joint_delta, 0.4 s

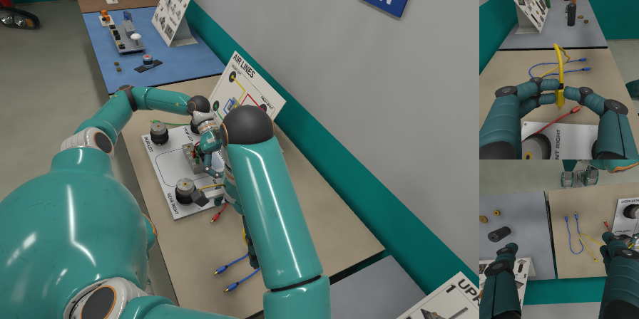R joints 139 76 -54 114 136 -116 -5, 324 -183 1161, 0 0 -100, 0 100 0, 126, tips 0 -75 146, 12 74 147, -12 74 147. L joints 59 79 -20 125 -64 54 -130, 435 105 967, 10 -83 -55, -99 -5 -11, 6, tips 0 14 129, 12 -8 131, -12 -11 130. Torso joints 385. Base. Camera 161 -477 1668, 33 63 -70, 91 -41 6

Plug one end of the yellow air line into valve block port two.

R500499500500500499501500 L156550770519646431374494t500483489i500514492m500515492 B500500500
